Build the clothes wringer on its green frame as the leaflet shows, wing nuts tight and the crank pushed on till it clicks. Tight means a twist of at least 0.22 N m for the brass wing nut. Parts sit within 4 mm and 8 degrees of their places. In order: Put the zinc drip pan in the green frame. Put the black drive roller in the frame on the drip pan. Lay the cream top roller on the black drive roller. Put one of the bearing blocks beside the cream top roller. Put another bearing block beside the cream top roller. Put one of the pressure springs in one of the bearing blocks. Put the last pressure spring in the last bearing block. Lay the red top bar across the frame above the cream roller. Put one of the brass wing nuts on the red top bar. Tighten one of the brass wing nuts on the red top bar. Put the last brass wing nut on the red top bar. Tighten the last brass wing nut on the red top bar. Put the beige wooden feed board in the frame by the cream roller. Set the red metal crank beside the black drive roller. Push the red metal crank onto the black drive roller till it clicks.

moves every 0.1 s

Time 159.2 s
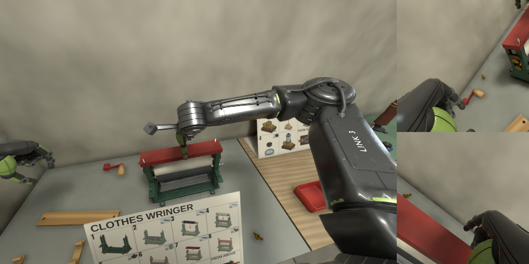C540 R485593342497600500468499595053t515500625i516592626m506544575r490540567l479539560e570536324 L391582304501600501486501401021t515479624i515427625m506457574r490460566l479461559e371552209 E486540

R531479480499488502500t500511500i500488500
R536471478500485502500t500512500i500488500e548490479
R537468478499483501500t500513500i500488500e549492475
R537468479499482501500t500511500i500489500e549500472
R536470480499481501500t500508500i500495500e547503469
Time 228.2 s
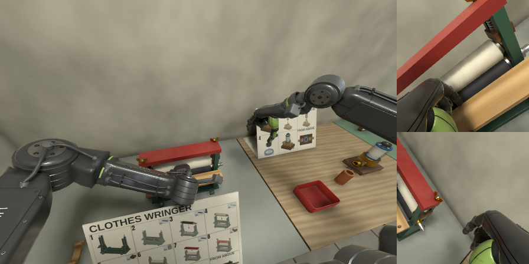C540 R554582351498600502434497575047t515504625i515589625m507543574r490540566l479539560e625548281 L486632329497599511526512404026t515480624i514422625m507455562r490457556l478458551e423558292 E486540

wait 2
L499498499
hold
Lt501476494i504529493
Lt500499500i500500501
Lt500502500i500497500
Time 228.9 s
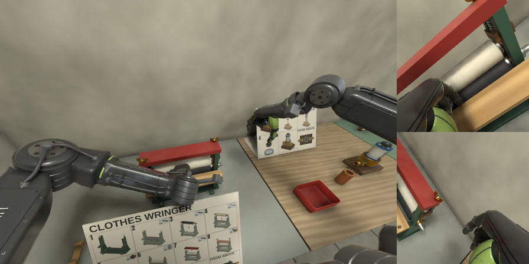C540 R554582350498600502434497575047t515504625i515589625m507543574r490540566l479539560e625548281 L486632329497599512526512404028t514481624i514422625m507455562r490457556l478458551e423558292 E486540

Lt500503500i500496500
Lt500503499i500496499
hold
L499497498t500504500i500501500m500501504r500501502l500501501
L499494498
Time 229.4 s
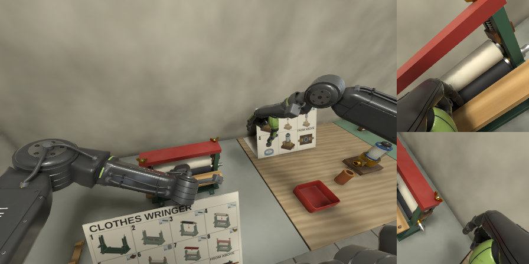C540 R554582351498600502434497575047t515504625i515589625m507543574r490540566l479539560e625548281 L486632329497599512526512404034t514485623i514418624m507455562r490457556l478458551e423558293 E486540

L500489495m500501504l500501501e502492501
L501486489t501500501i501502501m500500505r500500502l501501505
L502479488m500500506r500502507l501500504
L501468492m500500506l501501503
L500459495t500499500l500500502e497476498
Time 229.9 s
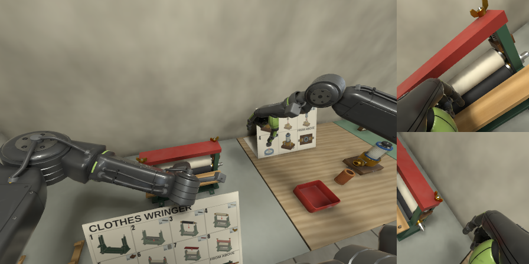C540 R554581351498600502434497575047t515504625i515589625m507543574r490540566l479539560e625548281 L487622325497599512526512404034t515487624i515420626m507456572r490460563l479460556e422552293 E486540

L499454497r500500502e497472497
L499451498r500500502l500500502e497473496
L499450498m500500501e497473495
L499455497l500500502e497476494
L499462497e498479494
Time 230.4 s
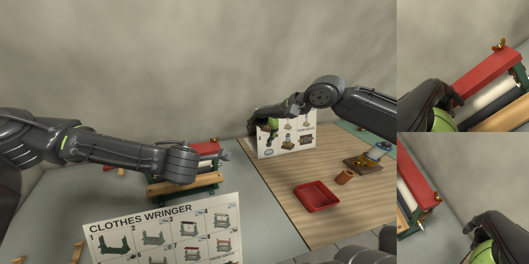C540 R554582351498600501434497575047t515504625i515589625m507543574r490540566l479539560e625548281 L487597325497599512527512404033t515486624i515420626m507457574r490460566l478461558e420537290 E486540

L499474498l501500501e500487496
L500488499
L499497499
hold
hold
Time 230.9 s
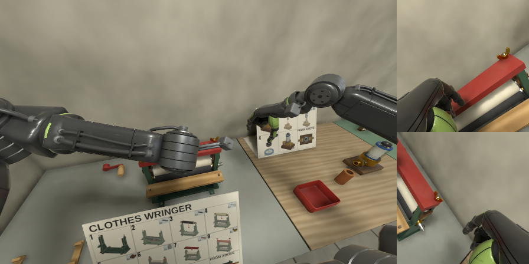C540 R554581351498600502434497575047t515504625i515589625m507543574r490540566l479539560e625548282 L487590324497599511527512404033t515486624i515420626m507457574r490460566l479460559e419533289 E486540

hold
hold
L500499498
hold
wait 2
L483497496500502500500
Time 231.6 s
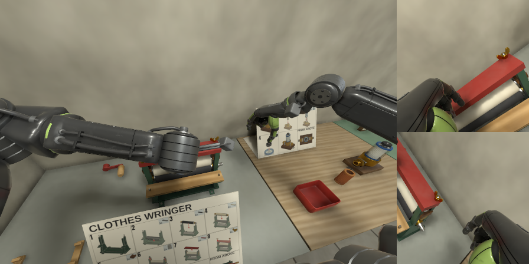C540 R554581351498600502434497575047t515504625i515589625m507543574r490540566l479539560e625548281 L487591324497599511526512404033t515486624i515420626m507457574r490460566l479460559e419533289 E486540

L465495493500505500500
L452494491499507500500
L446494490498508500500e444502464
L445493491497509500500e444503456
L446493491497509500500e447506450
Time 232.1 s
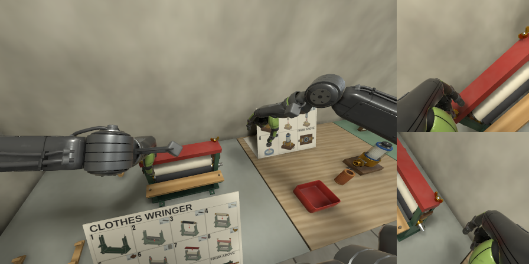C540 R554581351498600502434497575047t515504625i515589625m507543574r490540566l479539560e625548281 L464588320499600509514509401033t515486624i515420626m507457574r490460566l479460559e393534271 E486540

L446494491497510500500e453510445
L446494491497510500500e457514441
L445493491497510500500e465515440
L445493491498510500500e473515441
L445494490498509500500e480512443
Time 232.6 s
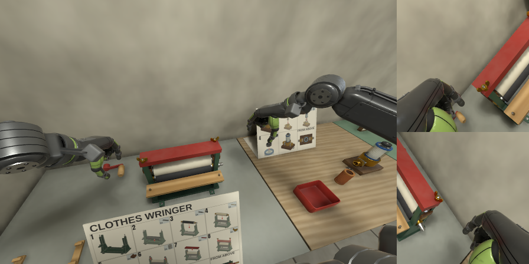C540 R554581351498600502434497575047t515504625i515589625m507543574r490540566l479539560e626548282 L432585314501600504494504400033t515486624i515420626m507457574r490460566l479460559e373541239 E486540

L446494489498508500500e487514450
L447494489498506500500e491514455
L447494489499504500500
L447494489499502501500
L448494488
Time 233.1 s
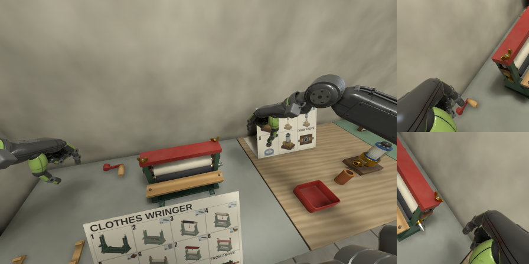C540 R554582351498600502434497575047t515504625i515589625m507543574r490540566l479539560e626548282 L403583307501600502487502401033t515486624i515420626m507457574r490460566l479460559e369547215 E486540

L457496490
L468497492
L482498495
L494498498500500500500
hold
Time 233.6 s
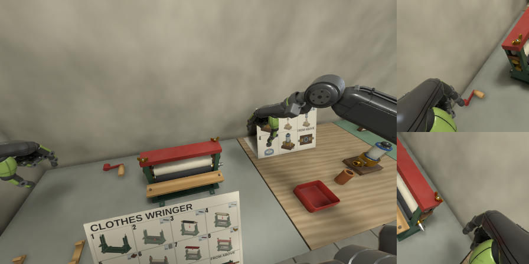C540 R554581351498600502434497575047t515504625i515589625m507543574r490540566l479539560e626548282 L391582304501600502487502401033t515486624i515420626m507457574r490460566l479460559e370550208 E486540

hold
hold
hold
L501498499
L502498499
hold
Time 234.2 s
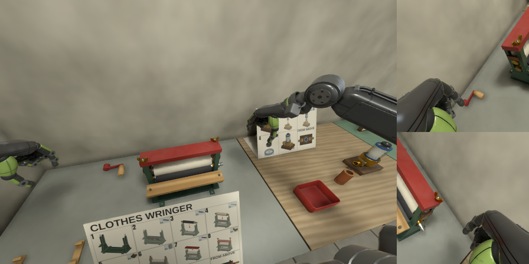C540 R554581351498600502434497575047t515504625i515589625m507543574r490540566l479539560e626548282 L392582304501600502486502401033t515486624i515420626m507457574r490460566l479460559e370550208 E486540

hold
hold
B500500497
B500500490
B500500479
B500500467
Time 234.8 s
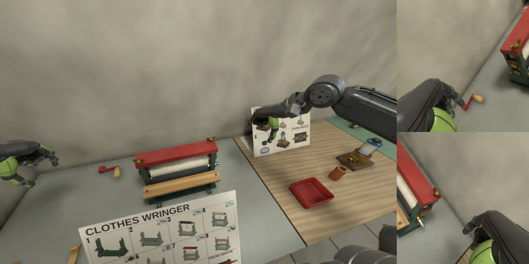C540 R554581351498600502434497575047t515504625i515589625m507543574r490540566l479539560e626548282 L392582304501600502487502401033t515486624i515420626m507457574r490460566l479460559e370550208 E486540

B500501456
B500501447
B500500439
B499500432
B499501427
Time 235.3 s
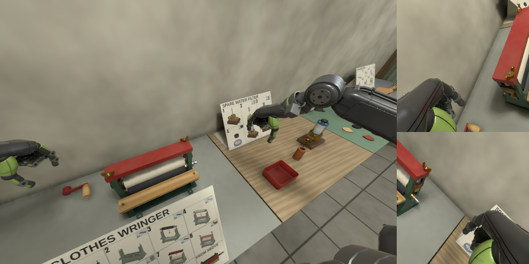C540 R554582351498600502434497575047t515504625i515589625m507543574r490540566l479539560e624548285 L392582304501600502487502401033t515486624i515420626m507457574r490460566l479460559e371550204 E486540

L501498499 B500501423
B500501421
B500501421
B500501423
B500500426
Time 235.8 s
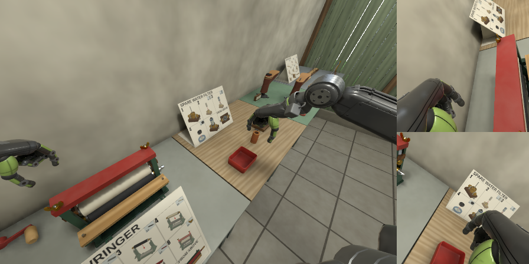C540 R554581351498600502434497575047t515504625i515589625m507543574r490540566l479539560e624548285 L392582305501600502486502401033t515486624i515420626m507457574r490460566l479460559e370550204 E486540

B499500431
B499500438
B500501445
B500501454
B500500464
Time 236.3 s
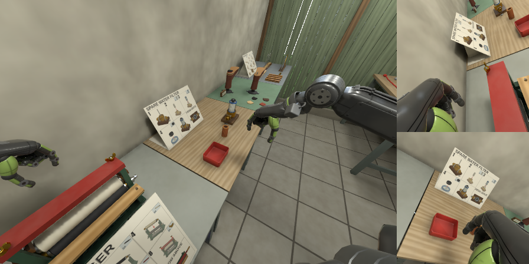C540 R554581351498600502434497575047t515504625i515589625m507543574r490540566l479539560e625548283 L392582305501600502487502401033t515486624i515420626m507457574r490460566l479460559e370550206 E486540

B500500476
B500500487
hold
hold
hold
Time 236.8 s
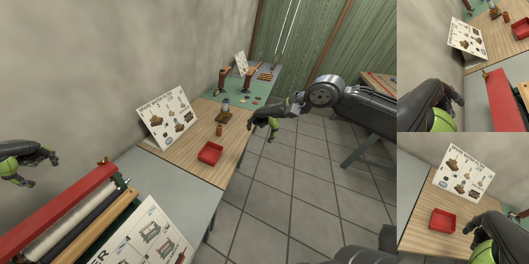C540 R554582351498600502434497575047t515504625i515589625m507543574r490540566l479539560e626548282 L392582305501600502487502401033t515486624i515420626m507457574r490460566l479460559e370550208 E486540

hold
hold
E507501
E527502
E558504
E591507
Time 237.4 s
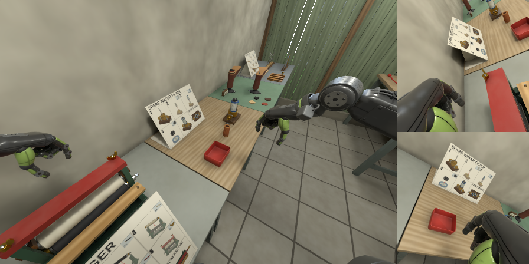C540 R561581348498600502439497579047t515504625i515589625m507543574r490540566l479539560e629548275 L396582311501600502481502402033t515486624i515420626m507457574r490460566l479460559e369550216 E489540

E620509
E639511
E647511
E643511
E627510
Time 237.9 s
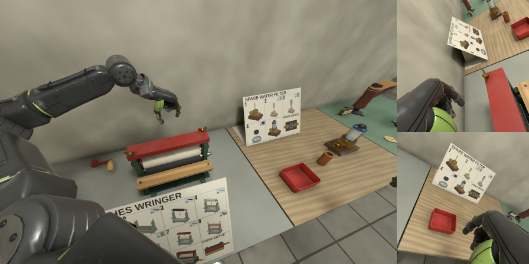C543 R626580277500600503509497600047t515504625i515589625m507543574r490540566l479539560e626547177 L481581362502600500419502441033t515486624i515420626m507457574r490460566l479460559e396549311 E532543

E601508
E567505
hold
hold
hold
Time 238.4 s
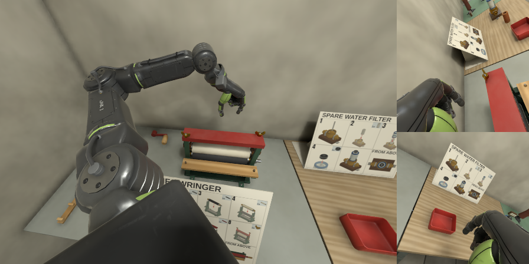C545 R635580230501600503544497590047t515504625i515589625m507543574r490540566l479539560e599546137 L529580361502600500403502474033t515486624i515420626m507457574r490460566l479460559e432548344 E553545

hold
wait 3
Lt500501500i500498500m500500501
Lt500507501i502491501m499499513
Lt500516501i505484501m498484537
Lt500522499i506478499m499453547
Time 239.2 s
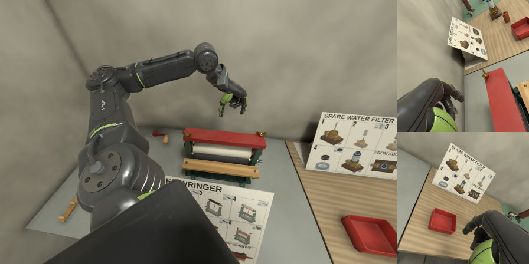C545 R635580229501600503545497589047t515504625i515589625m507543574r490540566l479539560e598546136 L531580361502600500403502475054t515498625i518407627m505450602r490460566l479460559e433548345 E553545

Lt500519498i506485498m501441535
Li504491498m502458513
Lm501478501
hold
hold
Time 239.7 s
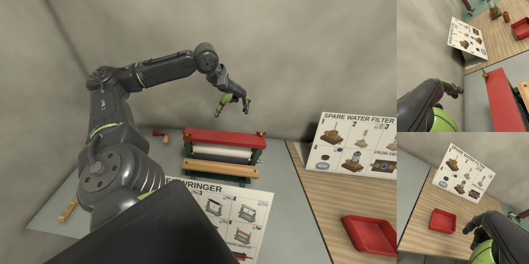C545 R635580229501600503545497589047t515504625i515589625m507543574r490540566l479539560e598546136 L531580361502600500403502475096t515512623i523394624m506395626r490460566l479460559e433548345 E553545

L497497499t500498501i500501501m500500499
L486490498502501500500t500483502i500512501m500511500
L472482497503502501500i500513501
L461476496504503501500i500512500m500512500
L455473495505503500500t500491500i500511500m500511500
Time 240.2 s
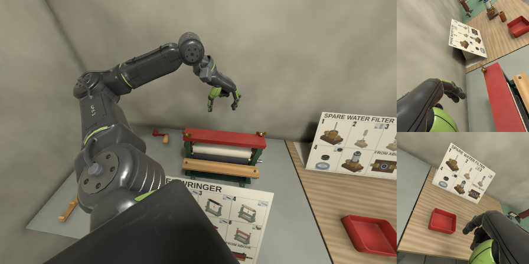C545 R635580228501600503545497589047t515504625i515589625m507543574r490540566l479539560e598546136 L520574360501600504403502477074t515496625i523408626m506406626r490460566l479460559e426550340 E553545

L453473495505503500500t500497500i500510500m500512500
L452475496505504501500t500496500i500505500m500505500
L450479497505504501500i500503500m500505500
L449483498505504501500e479520478
L448488500505504501500t500498500
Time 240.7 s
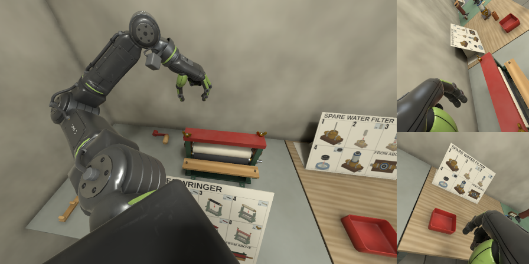C545 R635580229501600503545497589047t515504625i515589625m507543574r490540566l479539560e599546136 L492561358502599515401504485058t515491625i523418626m506418626r490460566l479460559e413558328 E553545

L447493502505504500500t500498500
L447500505505504500500i500502500m500502500
L448508507506504500500t501487498i500508499m500507498r500500498l500500499
L452517510506504500500t500496499i500503499m500502499r500500499l500501500e486527468
L456524513505503499500t500502500i500497500m500498500r500500501e490526470
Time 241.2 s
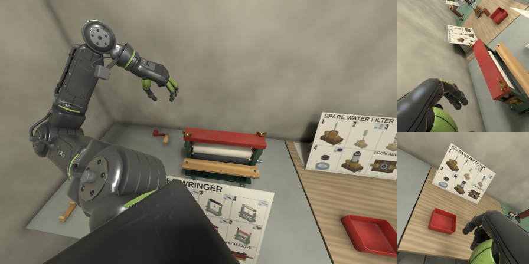C545 R635580229501600503545497589047t515504625i515589625m507543574r490540566l479539560e599546136 L465566361505597525401507493045t515483624i523423625m506422624r490460565l479461559e405571312 E553545

L463532516505503499500r500500501l500500501e493524471
L469537517505503499500e495521473
L475540519505503499500t500501500e498520477
L479542520505503499500e501519483
L484544520504503499500e503518487
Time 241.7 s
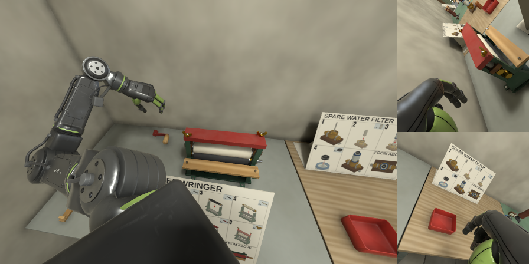C545 R635579229501600503545497589047t515504625i515589625m507543574r490540566l479539560e599546136 L449588371508594533400509499055t515488625i523418625m506419625r490460566l479461560e403582299 E553545

L487545521504503499500e505517491
L491545522504502499500e506516495
L493546522504501498500e507515498
L496546522e508513502
L498545523501500499500e510512507
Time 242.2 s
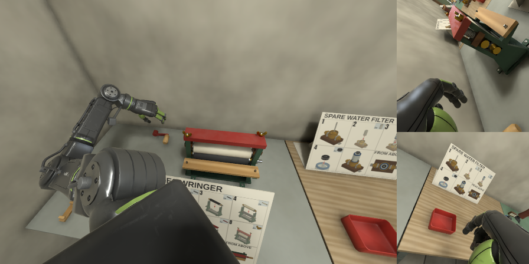C545 R635579229501600503545497589047t515504625i515589625m507543574r490540566l479539560e599546136 L445614383511592538401511502055t515488625i523418625m506419625r490460566l479461560e407590298 E553545

L500545523500500499500e512511512
L502546523500500499500e513511514
L503546523500499499500e515510517
L504544522499499498500e517510519
L504536517e516509517
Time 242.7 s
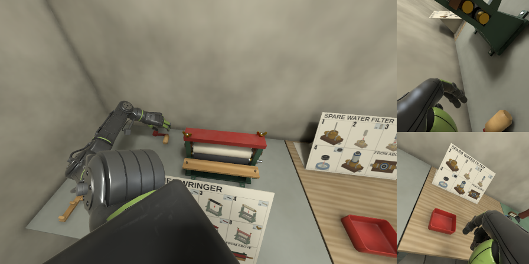C545 R635579229501600503545497589047t515504625i515589625m507543574r490540566l479539560e599546136 L446640395514592536401514501055t515488625i523418625m506419625r490460566l479461560e414595307 E553545

L504527512
L502513506
L500503501500499500500
hold
hold
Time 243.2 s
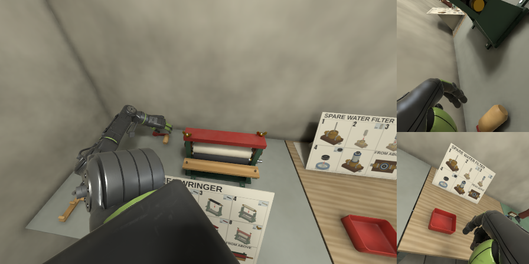C545 R635579229501600503545497589047t515504625i515589625m507543574r490540566l479539560e599546136 L446645397513592536401514500055t515488625i523418625m506419625r490460566l479461560e417597310 E553545

hold
hold
L501498500
L502498500
hold
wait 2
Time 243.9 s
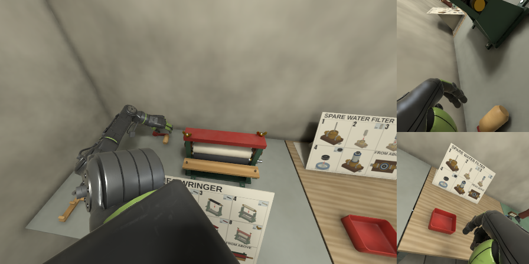C545 R635579229501600503545497589047t515504625i515589625m507543574r490540566l479539560e599546136 L447645398513592536401514500055t515488625i523418625m506419625r490460566l479461560e417597310 E553545

L500510497
L500522496500501499500
L500527497
L500525499
L500521499
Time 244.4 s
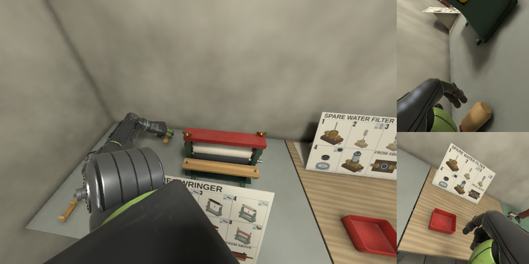C545 R635579229501600503545497589047t515504625i515589625m507543574r490540566l479539560e599546136 L447657397515592536401515501055t515488625i523418625m506419625r490460566l479461560e421601311 E553545

L500514499
L500507499
hold
hold
Lt500495500i500505500m500505500
hold
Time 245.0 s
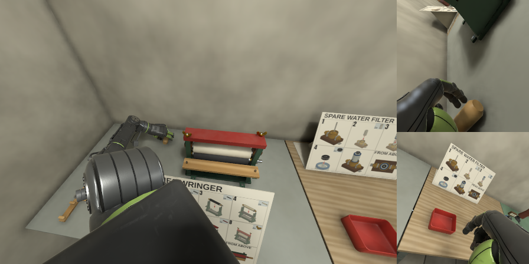C545 R635579229501600503545497589047t515504625i515589625m507543574r490540566l479539560e599546136 L447660396514592536401515501054t515488624i523418625m506419625r490460566l479461560e422602311 E553545

Lt500495500i500505500m500505500
Lt500496500i500505500m500505500
Lt500496500i500505500m500505500
Lt500496500i500505500m500505500
Lt500496500i500505500m500505500
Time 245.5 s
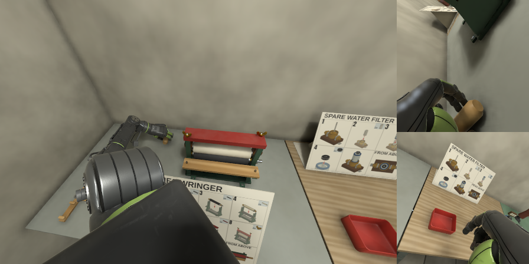C545 R635579229501600503545497589047t515504625i515589625m507543574r490540566l479539560e599546136 L447660396514592536401515501038t515481625i523427625m506428625r490460566l479461560e422602311 E553545

Lt500496500i500505500m500505500
Lt500495500i500505500m500505500
Lt500495500i500505500m500499500
Lt500499500i500503500
Lt500492498i500504499m500505499r500500499l500500499
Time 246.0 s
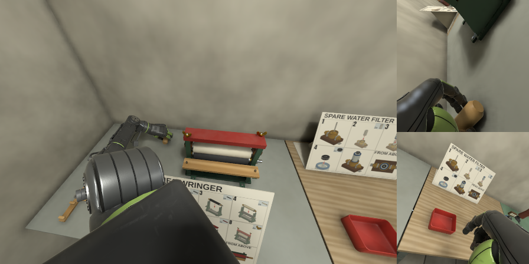C545 R635579229501600503545497589047t515504625i515589625m507543574r490540566l479539560e599546136 L447660396514592536401515501030t515476625i524433626m506430625r490460566l479461560e422602311 E553545

Lt501483495i499508497m500510497r500500497l500500497
Lt502477493i499511496m500512496l501500497
Lr500500497
Lt502477493i499512497m499511496r500500497l501499498
Ll501499498
Lr500500497l500500498
Lm500511496r500500497l500500498
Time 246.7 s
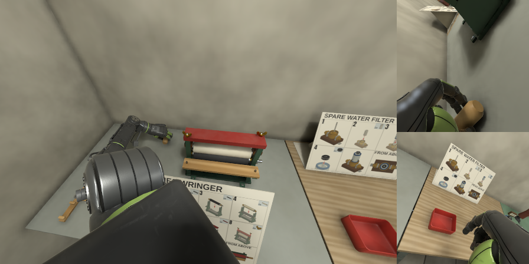C545 R635579229501600503545497589047t515504625i515589625m507543574r490540566l479539560e599546136 L447661396514592536401515501026t515474624i524434625m506433625r490460561l479460555e422602311 E553545

L500496500
L500486499500499500500i498511497r500499497l500499498
L501473499
L504460498500497500500
L509450496500494500500r499499499l500499499
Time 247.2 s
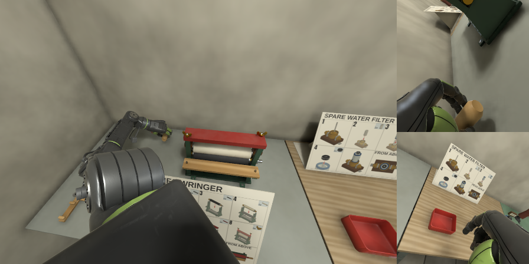C545 R635579229501600503545497589047t515504625i515589625m507543574r490540566l479539560e599546136 L447651396514592536401515499026t516474624i524434625m506433625r490459557l479459552e418599309 E553545

L515447494500492500500
L520448493500491500500
L525451491499490500500r500498499e490492492
L528453490499489499500e493493495
L531455490500489499500e494493498
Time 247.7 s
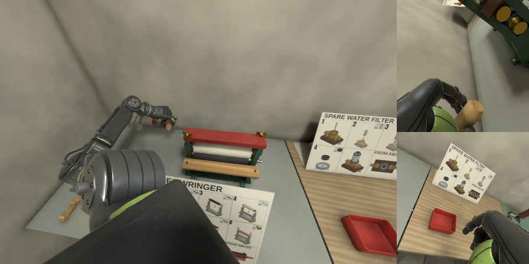C545 R635579229501600503545497589047t515504625i515589625m507543574r490540566l479539560e599546136 L458624393507592537403515481026t516474624i524434625m506433625r490457556l478458551e412594303 E553545

L533456489500488500500e495491503
L535459488500487500500e497490508
L537460488500487499500e500488514
L539462487500487499500e504488520
L540464487500486499500e507485526
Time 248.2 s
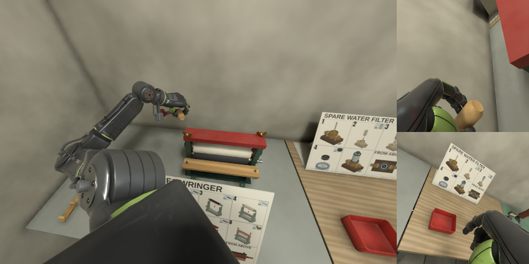C545 R635579229501600503545497589047t515504625i515589625m507543574r490540566l479539560e599546136 L478603388499592538410516460026t516474624i524434625m506433625r490457556l478458551e410588309 E553545

L542465487499485499500e510479533
L542467486499485499500
L543468486500485500500e515452543
L545471486500485500500e519437545
L547473485500485499500e531430545
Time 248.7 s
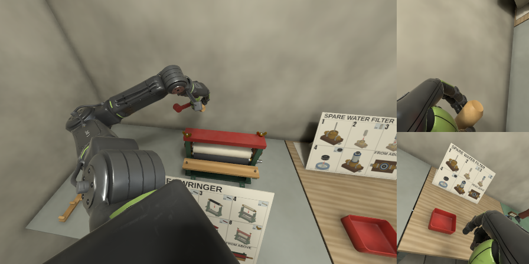C545 R635580229501600503545497589047t515504625i515589625m507543574r490540566l479539560e599546136 L501586382489593536424516437026t516474624i524434625m506433625r490457556l478458551e417567331 E553545

L548476484500486499500
L549478484499486499500
L549479485499485500500
L550482484500485500500
L551484484500486500500
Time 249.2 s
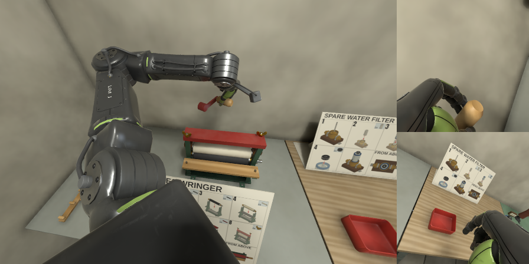C545 R635579229501600503545497589047t515504625i515589625m507543574r490540566l479539560e599546136 L527575375480593531444515418026t516474624i524434625m506433625r490457556l478458551e446533348 E553545

L551487484500486500500
L551491485500487500500e573470496
L552495485500487500500e572477490
L552499485500487500500e571484485
L552504485500488500500e567494482
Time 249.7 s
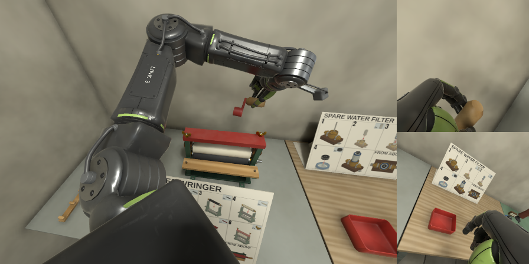C545 R635580228501600503545497589047t515504625i515589625m507543574r490540566l479539560e598546136 L555572368472593525467515407026t516474624i524434625m506433625r490457556l478458551e485519346 E553545

L550508487500489500500e565503479
L549514488500490500500e561512477
L547518490500490499500e559519475
L544525491500492499500e553525474
L541530493501495500500e547533474
